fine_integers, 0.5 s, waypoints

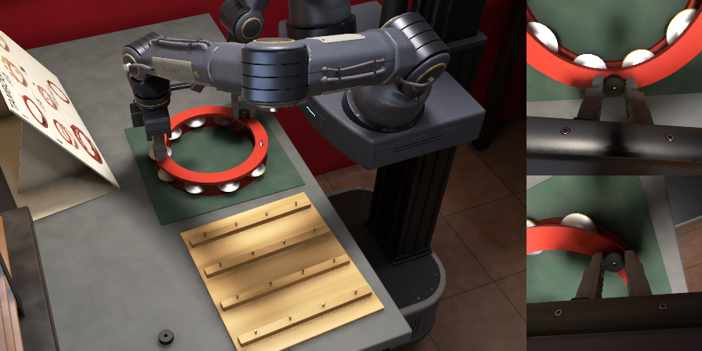R 302 -10 858, 0 0 -100, -95 30 0, 22. L 500 41 856, 0 0 -100, 15 99 0, 22. Camera 681 1041 1766, -27 -66 -70, -93 37 0
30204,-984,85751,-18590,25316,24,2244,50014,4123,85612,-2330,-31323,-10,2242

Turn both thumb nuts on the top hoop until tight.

30286,-936,85707,-14888,27666,19,3544,50005,4210,85542,-6800,-30658,2,3542
